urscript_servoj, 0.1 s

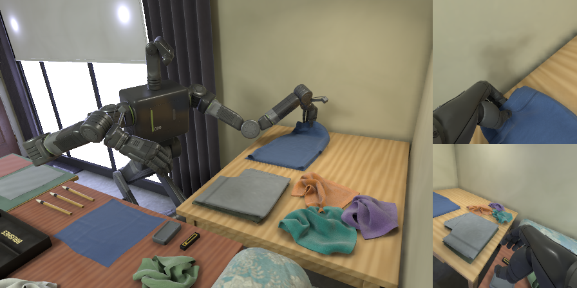R joints 96 68 -65 97 -69 64 -173, 532 -263 992, -7 42 -90, 88 44 14, 45, tips 15 17 124, 21 77 125, 4 77 125, -13 77 122, -28 79 109. L joints 64 23 40 73 -52 -96 37, 449 681 844, 0 2 -100, 25 -97 -2, 0, tips 16 -40 124, 22 -56 127, 3 -52 126, -13 -47 122, -28 -49 109. Torso joints 173. Base. Camera 1296 -636 1413, -72 57 -40, 64 77 -7
servoj([1.6745, 1.1924, -1.1369, 1.6930, -1.2121, 1.1183, -3.0113]) # right
rq_move(135) # right
set_thumb([0.015, 0.017, 0.124]) # right
set_index([0.021, 0.077, 0.125]) # right
set_middle([0.004, 0.077, 0.125]) # right
set_ring([-0.013, 0.077, 0.122]) # right
set_little([-0.028, 0.079, 0.109]) # right
servoj([1.1189, 0.3987, 0.7044, 1.2800, -0.9141, -1.6838, 0.6539]) # left
rq_move(255) # left
set_thumb([0.016, -0.040, 0.124]) # left
set_index([0.022, -0.056, 0.127]) # left
set_middle([0.003, -0.052, 0.126]) # left
set_ring([-0.013, -0.047, 0.122]) # left
set_little([-0.028, -0.049, 0.109]) # left
set_torso([0.173])
set_base([0.000, 0.000, 0.0000])

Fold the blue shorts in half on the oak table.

set_index([0.021, 0.076, 0.125]) # right
set_middle([0.004, 0.076, 0.125]) # right
servoj([1.1019, 0.4074, 0.7402, 1.2387, -0.8949, -1.6527, 0.6888]) # left
set_thumb([0.022, -0.080, 0.099]) # left
set_index([0.018, -0.025, 0.112]) # left
set_middle([0.005, -0.040, 0.119]) # left
set_ring([-0.013, -0.048, 0.121]) # left
set_little([-0.027, -0.050, 0.109]) # left
set_base([0.000, 0.000, 0.0001])
